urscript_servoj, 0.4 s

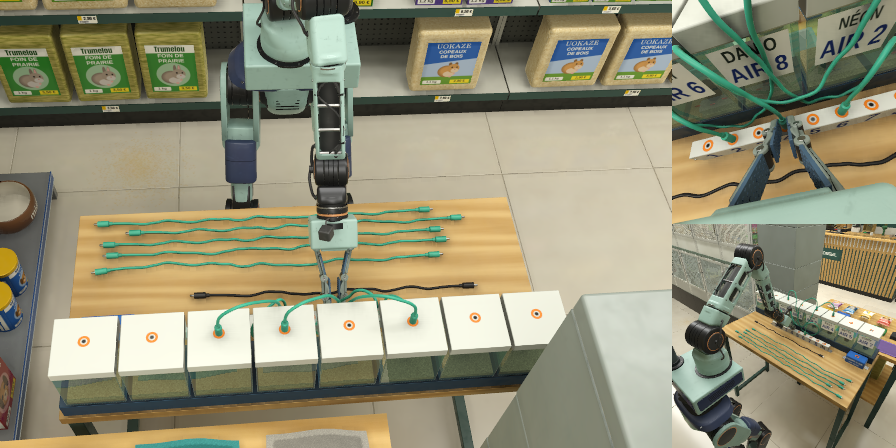R joints -8 45 0 116 14 -26 -7, 650 61 864, 70 0 -71, 0 -100 0, 12. Torso joints 373. Camera 1407 -89 2280, -56 10 -82, 9 99 6
servoj([-0.1407, 0.7774, 0.0044, 2.0215, 0.2408, -0.4460, -0.1244])
rq_move(233)
set_torso([0.373])

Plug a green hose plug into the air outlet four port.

servoj([-0.1327, 0.7720, 0.0129, 2.0244, 0.2338, -0.4438, -0.1174])
rq_move(210)
